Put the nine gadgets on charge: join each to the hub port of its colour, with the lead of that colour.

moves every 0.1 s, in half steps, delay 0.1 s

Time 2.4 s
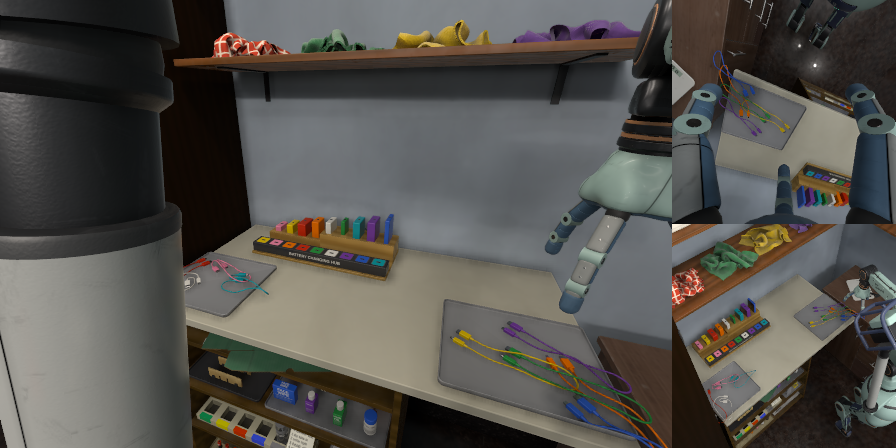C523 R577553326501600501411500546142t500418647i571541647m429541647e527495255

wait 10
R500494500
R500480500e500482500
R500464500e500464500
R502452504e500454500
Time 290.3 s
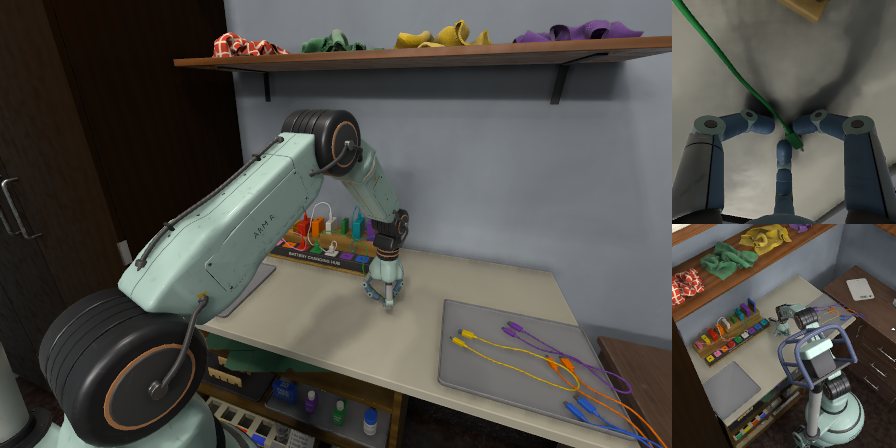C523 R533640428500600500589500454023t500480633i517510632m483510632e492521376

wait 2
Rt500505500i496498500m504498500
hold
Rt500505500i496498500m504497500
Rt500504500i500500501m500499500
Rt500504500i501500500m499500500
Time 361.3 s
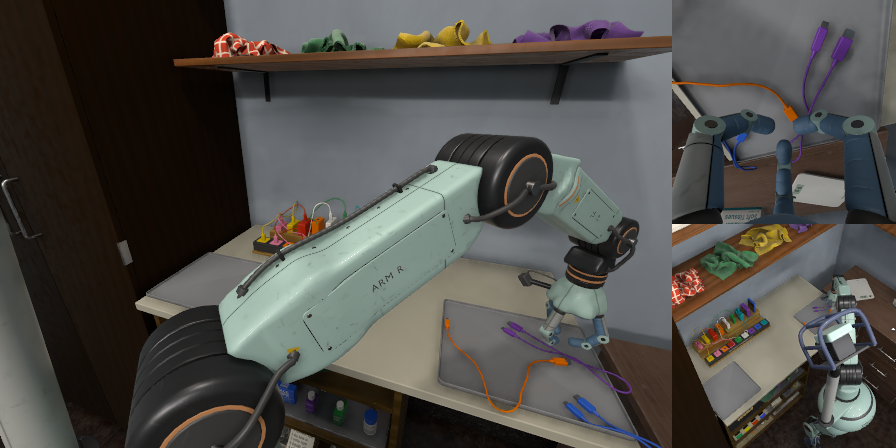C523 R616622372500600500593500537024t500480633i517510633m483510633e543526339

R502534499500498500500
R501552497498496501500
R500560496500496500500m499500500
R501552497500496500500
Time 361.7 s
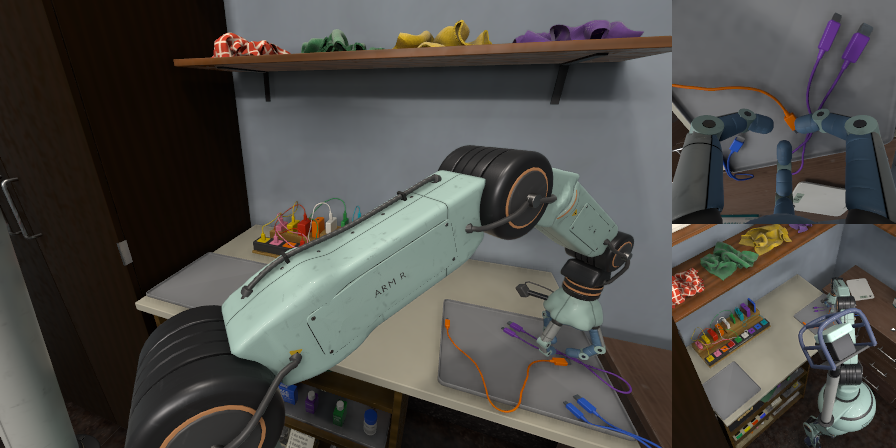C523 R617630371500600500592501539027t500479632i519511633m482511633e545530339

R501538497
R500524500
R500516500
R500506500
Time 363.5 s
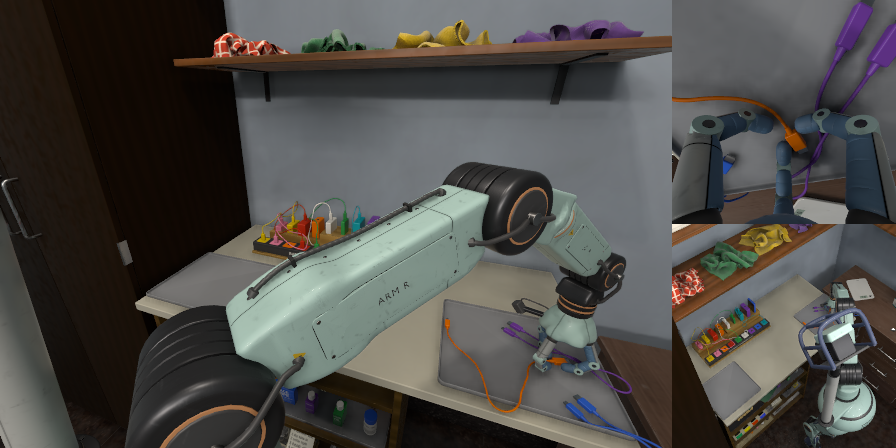C523 R617638371500600500591500540027t500479632i519511632m481511633e547536340

Rt500505500i496498500m504498500
Rt500504500i496498500m504498500
Rt500503500i500501500m501500500
Rt500504500i500501500m500500499
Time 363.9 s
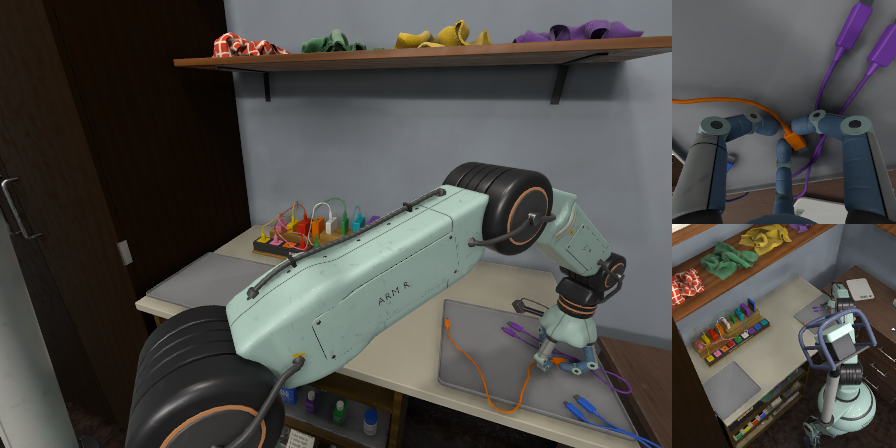C523 R617638371500600500591500540018t500485633i516509633m484509633e547536340

Rt500504500m500500499
Rt500504500
Rt500504500
R500500500t500504500
Rt500504500
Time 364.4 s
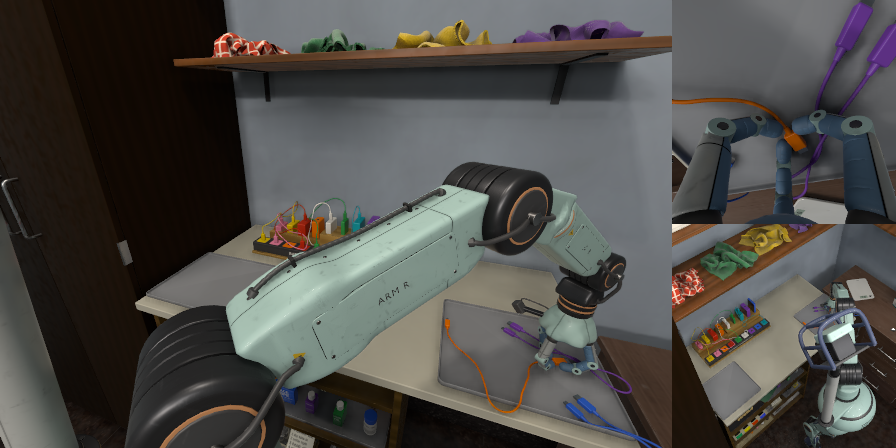C523 R617638371500600500591500540015t500490633i516509633m484509633e547536340

Rt500505500
Rt500505500
Rt500502498i496498498m504498498
Rt500504496i492495496m508496496
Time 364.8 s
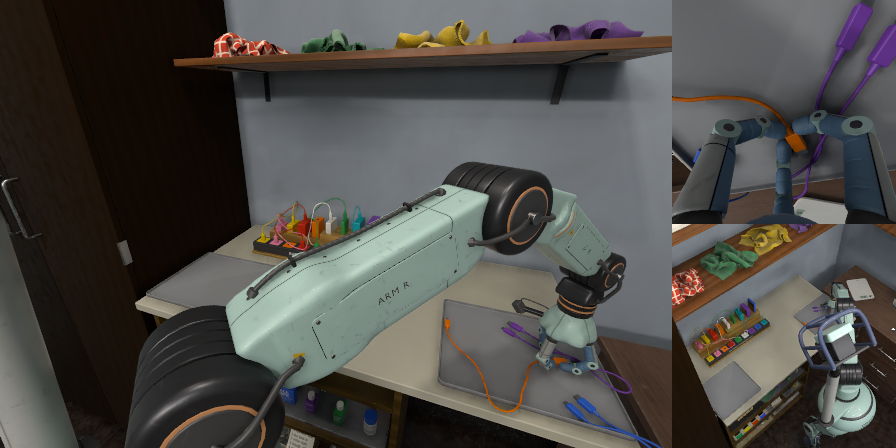C523 R617638371500600500591500540013t500495633i516510633m484509633e547536340

Ri492495495
Ri493496496
R500496500t500503498
R500492500m507498497
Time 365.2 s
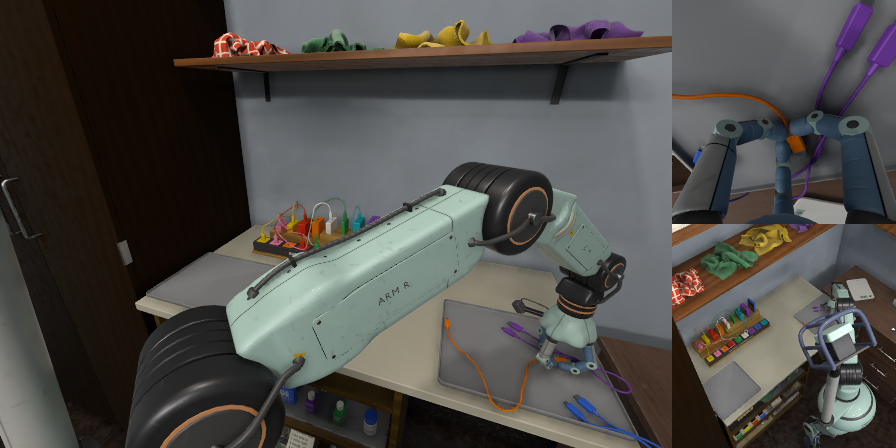C523 R617638371500600500591500540007t500497631i514507632m486507631e547536340

R500486500i493497496
R500480500t500503498m507497496
R500472500i493496496
R500466500t500504498m507497496
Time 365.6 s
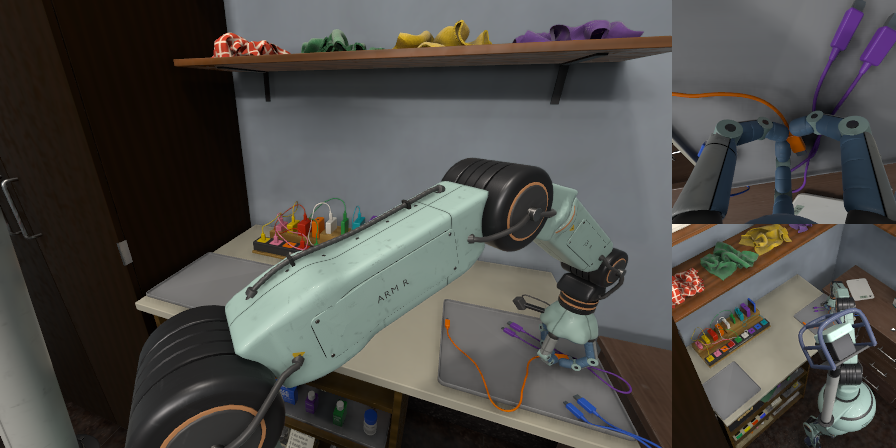C523 R617635371500600500591500540007t500497631i514507632m486507632e546534340

R500462500i492496496
R500464500m508497496
R499474498t500504497
R500482500i491496495
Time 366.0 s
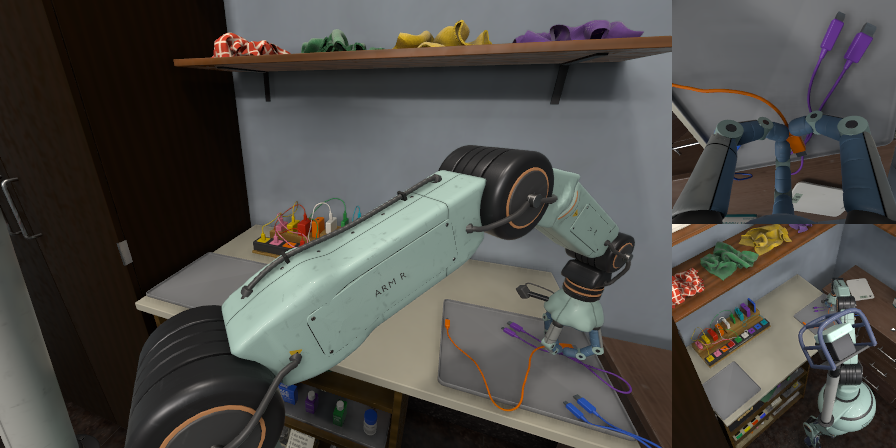C523 R617628371500600500591500540006t500497631i514507632m487506631e545530339

Rt500505497m508497495
hold
Rm509496495
Rt500505496i491495494
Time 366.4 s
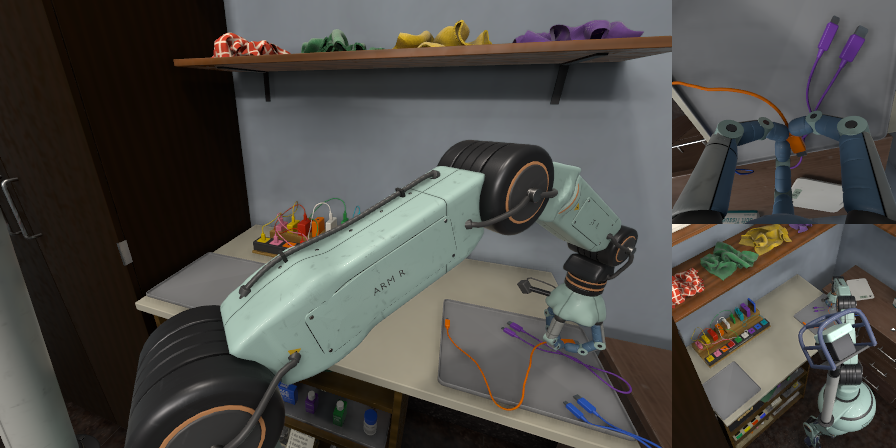C523 R617625371500600500591500540005t500498632i513507632m487506632e544529339

R498498501499498498500i490495494
R493490504498494497500
R485482509495488496500
R476470514492482495500
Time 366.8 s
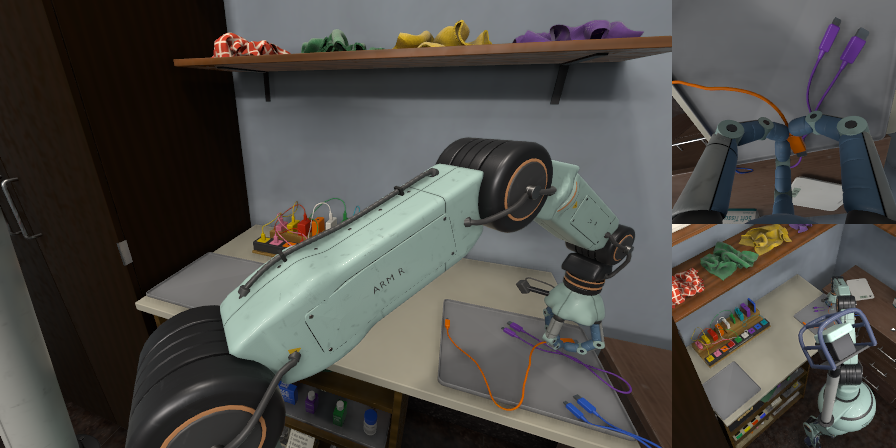C523 R616625371501600499591500542005t500498632i513507632m487506632e543527339

R468460517488476496500
R460448522486468492500
R451440527484460489500
R441428533481452488500
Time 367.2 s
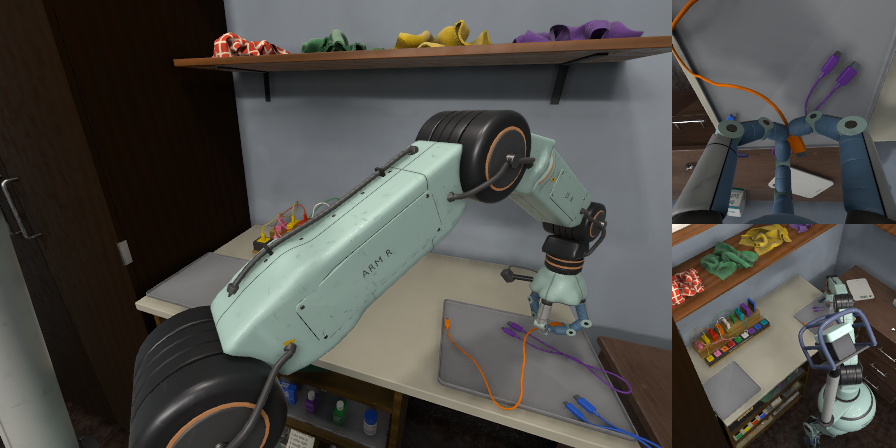C523 R609616375506599492581500558005t500498632i513507632m487506632e536518342

R434422538478448487500
R431424540477446486500
R427428542479442485500
R423432542480442486500
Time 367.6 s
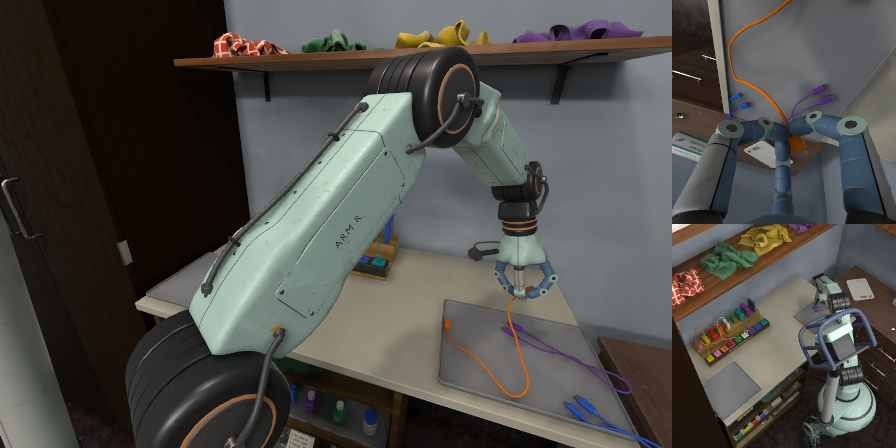C523 R596600383522596482553503584005t500498632i513507632m487506632e520503346

R420440541478444487500
R419448544478444487500
R416454546478442487500
R413462546479442489500
